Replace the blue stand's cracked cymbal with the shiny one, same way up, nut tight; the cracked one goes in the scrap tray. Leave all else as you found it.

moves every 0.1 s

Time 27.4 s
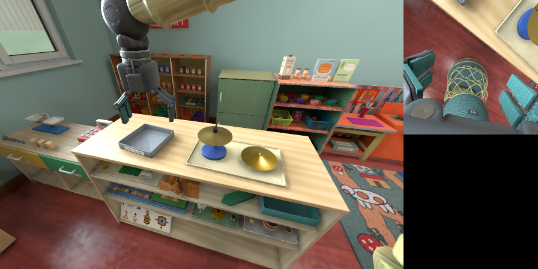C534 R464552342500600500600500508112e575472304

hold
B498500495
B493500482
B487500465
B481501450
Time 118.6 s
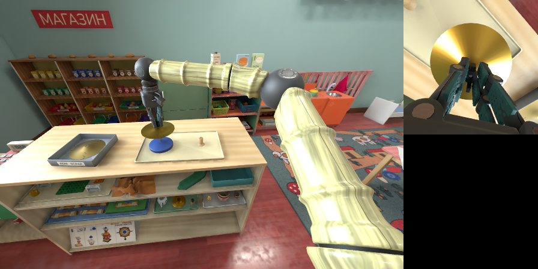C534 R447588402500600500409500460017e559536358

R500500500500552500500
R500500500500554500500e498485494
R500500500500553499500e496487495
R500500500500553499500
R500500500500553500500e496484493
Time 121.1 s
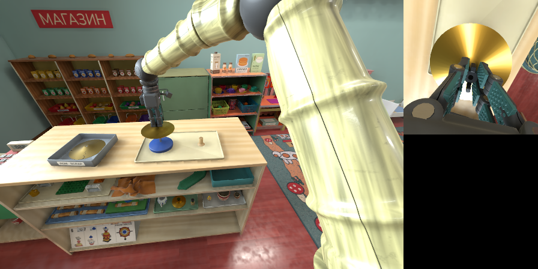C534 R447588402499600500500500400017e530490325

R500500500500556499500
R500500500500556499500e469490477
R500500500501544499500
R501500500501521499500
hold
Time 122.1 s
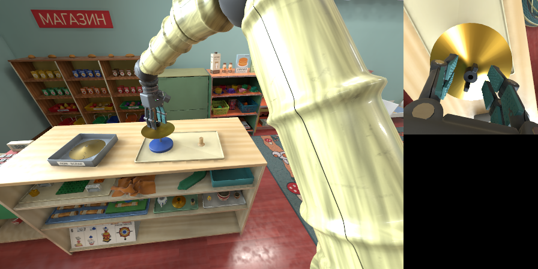C534 R447589402500600500454500411054e520486317

R501500500500447500500e529510522
R500500500500445499500
R499500500500444500500e528515523
R499500499500444500500
R501500500499444500500e526517522
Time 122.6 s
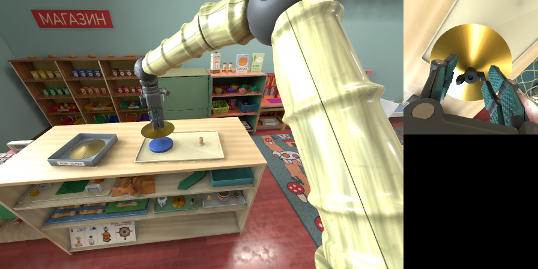C534 R447588401500600500554500416054e534492328

R500500500500444500500e524519522
R500500500500444500500
R500500499500445500500e519520519
R499499499500445500500
R500501500500445500500e516521518
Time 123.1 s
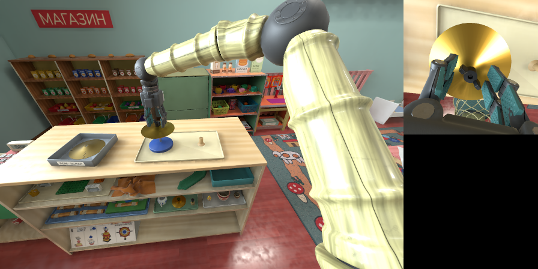C534 R447588402499600500600501504054e546502339

R500500500500444500500
R500500500500444499500e513522516
R499500500500444499500
R499501500500444500500e510521514
R499500499500445500500
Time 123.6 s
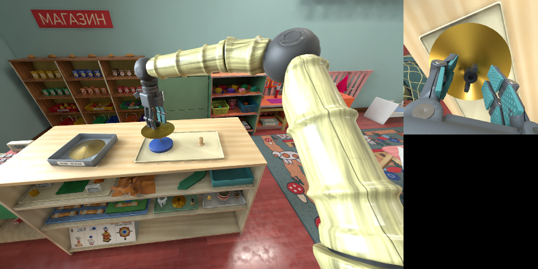C534 R447588402500600500546500589054e552514347

R500500499500445500500e509520512
R500500500500445500500
R500501500500446500500e506519510
R500500500500447500500
R500500499500447500500e504518509
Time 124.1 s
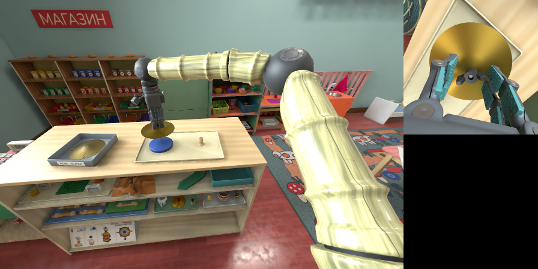C534 R447588402500600500449500586054e556523352

R500499500500447500500
R500500500500447500500e503517508
R499500499500447500500
R499501500500447500500e502516507
R500500500500447500500
